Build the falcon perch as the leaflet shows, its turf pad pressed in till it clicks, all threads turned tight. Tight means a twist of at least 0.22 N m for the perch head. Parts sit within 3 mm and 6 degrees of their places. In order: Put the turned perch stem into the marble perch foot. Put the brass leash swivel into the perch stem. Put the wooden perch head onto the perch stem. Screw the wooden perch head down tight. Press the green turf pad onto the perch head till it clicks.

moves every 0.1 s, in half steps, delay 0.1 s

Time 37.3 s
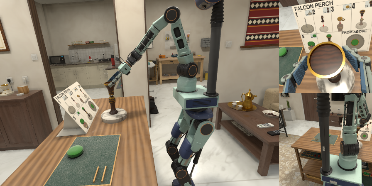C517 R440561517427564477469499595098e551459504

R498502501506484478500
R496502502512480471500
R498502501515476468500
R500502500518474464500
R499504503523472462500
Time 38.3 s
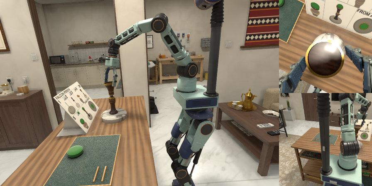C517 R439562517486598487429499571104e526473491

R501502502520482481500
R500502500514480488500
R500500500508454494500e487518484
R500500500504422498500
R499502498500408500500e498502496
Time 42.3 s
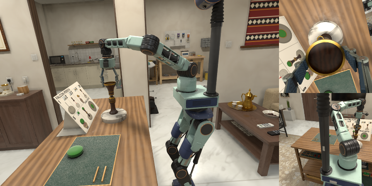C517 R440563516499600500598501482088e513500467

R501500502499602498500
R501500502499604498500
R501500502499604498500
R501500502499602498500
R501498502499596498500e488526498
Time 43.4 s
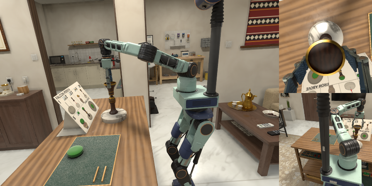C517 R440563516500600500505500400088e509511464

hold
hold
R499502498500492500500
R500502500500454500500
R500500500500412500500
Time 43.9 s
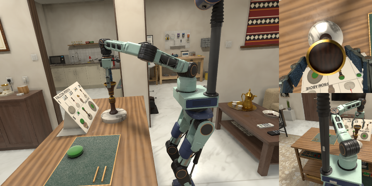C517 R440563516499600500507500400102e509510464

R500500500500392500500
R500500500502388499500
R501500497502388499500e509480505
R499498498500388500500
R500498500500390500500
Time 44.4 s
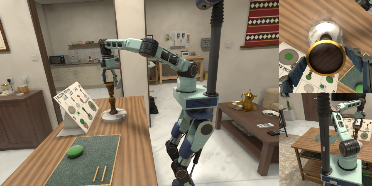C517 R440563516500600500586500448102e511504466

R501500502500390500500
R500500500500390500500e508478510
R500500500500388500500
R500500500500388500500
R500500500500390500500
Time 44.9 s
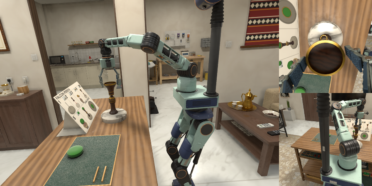C517 R440563516500600500587500549102e514497469

R500500500500390500500
R502500499500388500500
R500498500500390500500e511476515
R500498500500388500500
R500500500500388500500
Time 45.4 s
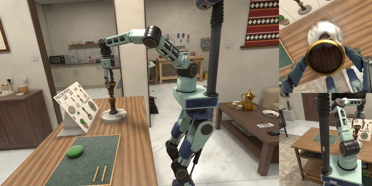C517 R440563516500600500500500600102e517489474

R501500502498390501500
R500500500498388501500
R500500500500388500500
R500500500500388500500e508484520
R500498500500388500500
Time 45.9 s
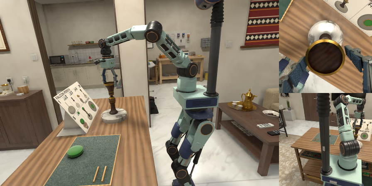C517 R440563516500600500408500540102e520481482

R500498500500390500500
R500500500500398500481
R500500500500434500500
R500500500500478500500
hold
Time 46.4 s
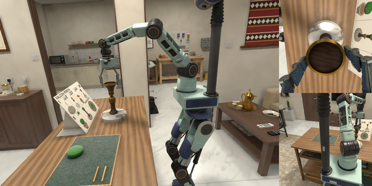C517 R440563516499600500408499460089e522478487

hold
hold
hold
hold
R502500499500544500500
R502502499500588500500
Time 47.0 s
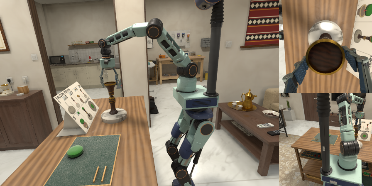C517 R440563516499600500407499464088e522478487

R502502499500604500500
R500500500500604500500
R500500500500604500500e490524470
R500500500500604500500
R500500500502602499500
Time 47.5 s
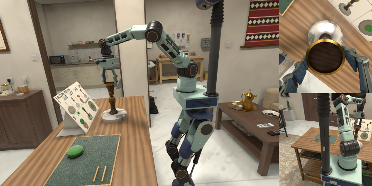C517 R440563516499600500417500556088e520482481

R500500500502602499500
R498500501500604500500
R498500501500602500500
R498500501500602500500
R498500501500602500500
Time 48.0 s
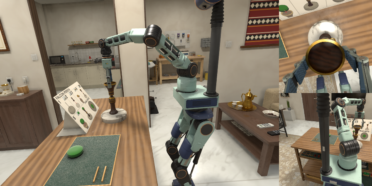C517 R440563516500600500500500600088e518489475

R499500503502604499500
R499500503502602499500e487532479
R499500503502604499500
R499500503502604499500
R499500503502604499500
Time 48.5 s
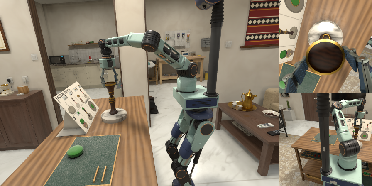C517 R440563516499600499583501556088e515496469

R500500504502604499500
R500500504502602499500
R500500504502604499500
R500500504500604500500e485530491
R502500504500602500500
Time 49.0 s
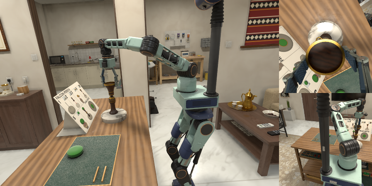C517 R440563516499600500592501462088e512502466

R502500504500602500500
R502500504499604498500
R502500504499604498500
R502500504499596498500
R501500502500558500500
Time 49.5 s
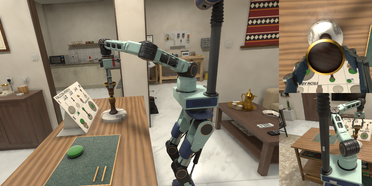C517 R440563516499600500513500401088e509510464

R503500501500520500500
hold
hold
R503500501500500500514
hold
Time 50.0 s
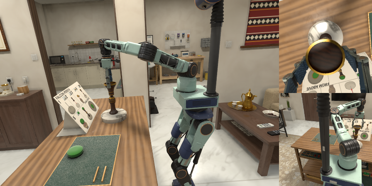C517 R440563516499600500504500400088e509510464

hold
hold
R498500501500474500500e498504501
R500500500500430500500
R500500500500400500500
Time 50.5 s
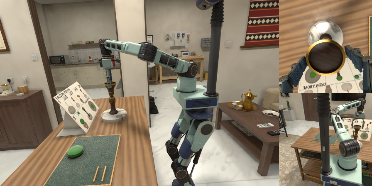C517 R440563516499600500528500404102e509510464

R500498500500390500500
R500500500500388500500
R500500500500390500500
R500500500500390500500e508480508
R500500500500388500500
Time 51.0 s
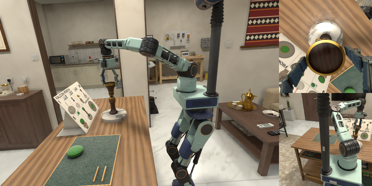C517 R440563516499600499597500477102e512502467

R500500500502390499500
R500498500500388500500
R500500500500388500500
R501500502500386500500e511476511
R502500499500388500500
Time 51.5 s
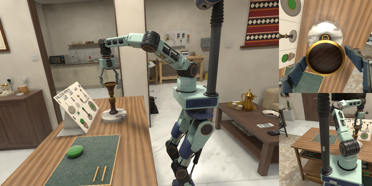C517 R440563516500600500568500573102e515495470

R500500500500388500500
R500500500500390500500
R500500500498388501500
R500500500498388501500
R500500500500388500500e510478520
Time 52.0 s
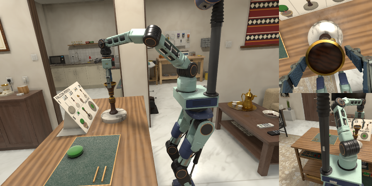C517 R440563516500600500470500595102e518487476

R499500498500388500500
R500500500500388500500
R501498502500388500500
R500500500498390501500
R500500500498390501500
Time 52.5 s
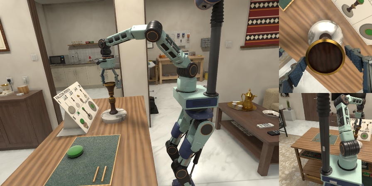C517 R440563516500600500405500530102e520482481

R500500500500390500500e507484521
R500498500500412500481
R499500498500460500500
hold
hold
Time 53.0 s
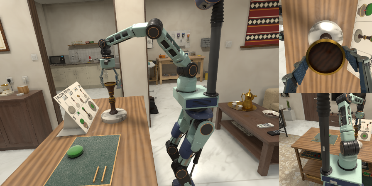C517 R440563516499600500408499461089e522478487

hold
hold
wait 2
R502500499500544500500
R502500499500586500500
R502500499500602500500
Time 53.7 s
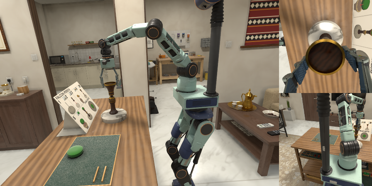C517 R440563516500600500400499492088e521480485

R500500500500604500500
R500500500500604500500
R500500500502604499500e490526470
R500500500502604499500
R500500500500602500500
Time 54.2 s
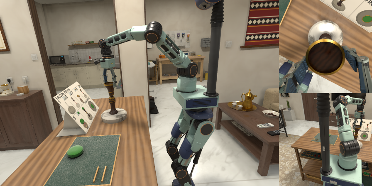C517 R440563516500600500431500572088e519484479

R498500501500602500500
R498500501500602500500
R498500501502602499500
R498500501502604499500e488530477
R499500503502604499500
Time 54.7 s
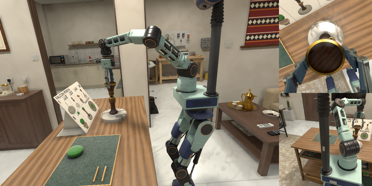C517 R440563516500600499530501595088e516492472

R499500503502602499500
R499500503502604499500
R499500503502604499500
R499500503502602499500
R500500504502604499500e486532486
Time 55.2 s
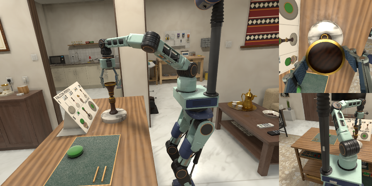C517 R440564516499600499592501538088e514497469

R500500504502604499500
R500500504502604499500
R500500504500602500500
R502500504500604500500
R502500504500604500500
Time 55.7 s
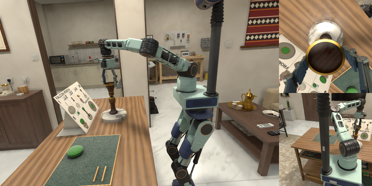C517 R440564516499600500583501445088e511504465

R502500504500604500500e488528496
R502500504500604500500
R502500504500598500500
R501498502500560500500
R501498502500522500500
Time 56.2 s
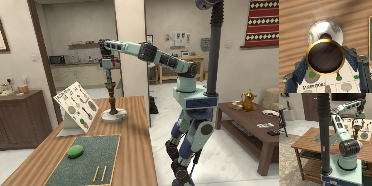C517 R440564516499600500505500400088e509511464

hold
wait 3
R503498501500500500513
hold
hold
hold
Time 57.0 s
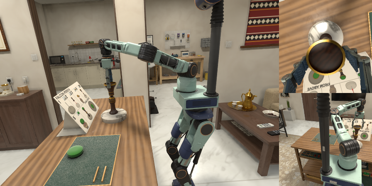C517 R440563516499600500503500400101e509511464

hold
hold
R500502500499474498500
R500502500499430498500
R498500501500400500500e506482504
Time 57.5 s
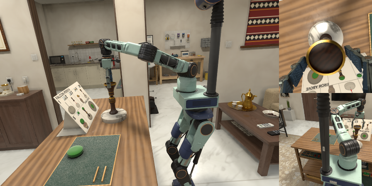C517 R440564516500600500518500402102e509509465

R500498500500390500500
R500500500500386500500
R500500500500388500500e510478504
R500500500500390500500
R500500500500390500500
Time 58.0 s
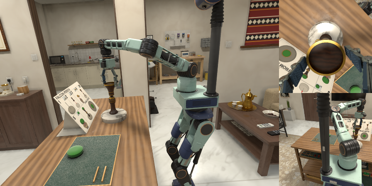C517 R440564516500600500590500457102e511504466

R500500500500388500500
R500500500500388500500e510476509
R500500500500388500500
R500500500500388500500
R502498499500390500500
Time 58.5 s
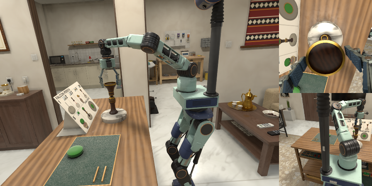C517 R440564516500600500576500565102e515495470

R500500500500388500500
R500500500500388500500e511476517
R500500500498390501500
R500500500498390501500
R500500500500388500500
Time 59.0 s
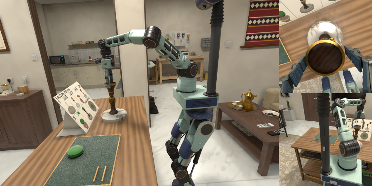C517 R440564516500600500481500598102e518488476

R500500500500388500500
R500500500500388500500e510480520
R501498502500388500500
R500500500500390500500
R500500500500388500500
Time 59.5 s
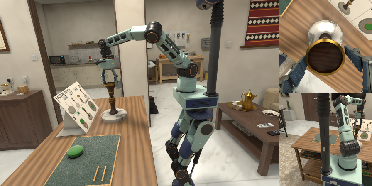C517 R440564516500600500409500541102e520483481

R500500500500390500500
R500500500500414500481
R500500500500458500500
hold
hold
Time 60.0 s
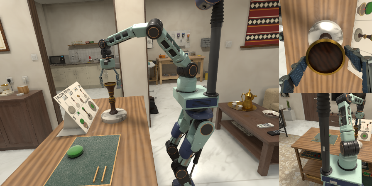C517 R440564517499600500407500462096e522478487

hold
R502500499499500498500
hold
hold
R502500499500544500500
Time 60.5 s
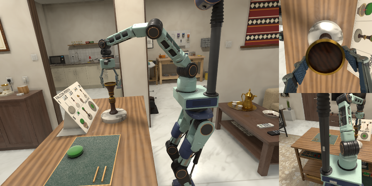C517 R440564517499600500408499462089e522478487

R502500499500588500500e491518473
R502500499500602500500
R501500497502604499500
R499500498500602500500
R499500498500602500500
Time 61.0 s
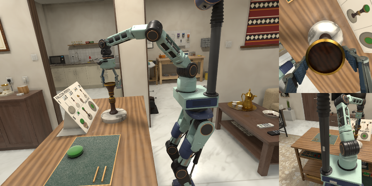C517 R440564516499600500405500532089e520482481

R500500500500602500500
R498500501500604500500
R498500501500604500500
R498500501502604499500e485530474
R498500501502604499500
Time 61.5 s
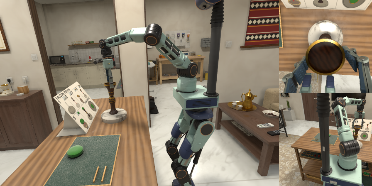C517 R440564516499600500483500598089e517489474

R498500501500604500500
R496500502500602500500
R497500503502602499500
R497500503502604499500
R497500503502604499500e487532484
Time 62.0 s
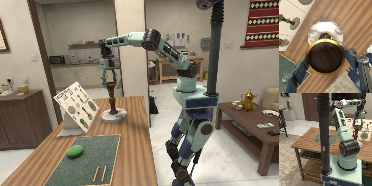C517 R440564516500600499564501576089e515495470

R500500504502602499500
R500500504502602499500
R500498504502606499500
R500498504502604499500
R500498504500602500500
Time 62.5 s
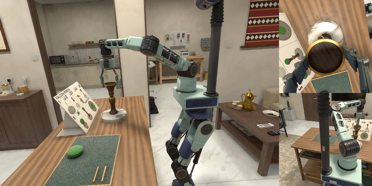C517 R440564516499600500599501489089e512502466

R502498504500602500500e487528495
R502498504500604500500
R502498504500604500500
R502498504500602500500
R502498504499594498500
